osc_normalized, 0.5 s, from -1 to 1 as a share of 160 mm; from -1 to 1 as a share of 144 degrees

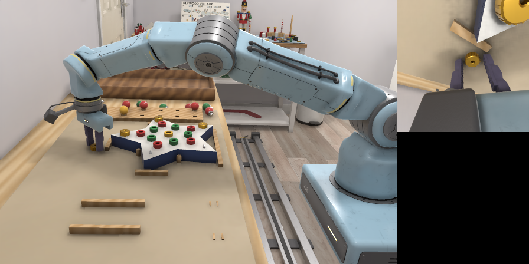R 736 -122 792, 0 0 -100, -70 72 -1, 34. Base. Camera 497 737 1181, -4 -92 -38, -100 3 3

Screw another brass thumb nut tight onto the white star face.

[-0.022, 0.016, -0.011, 0.000, 0.000, 0.000, 0.99, 0.000, 0.000, 0.000]
